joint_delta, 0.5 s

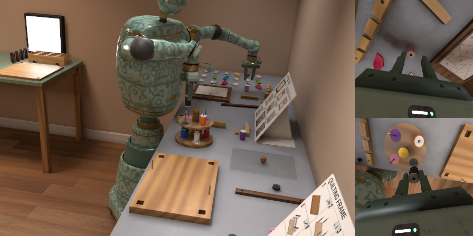R joints 115 47 -103 134 128 -98 69, 345 -169 230, 0 -1 -100, 72 -69 1, 27. L joints 88 93 -106 55 130 -84 -62, 260 752 104, 0 -2 -100, -71 -71 2, 40. Torso joints 333. Base. Camera 1156 -1558 778, -49 79 -38, 83 55 6

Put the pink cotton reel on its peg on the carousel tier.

R500500500499501500500495 L458444460393570542413500 B500500500
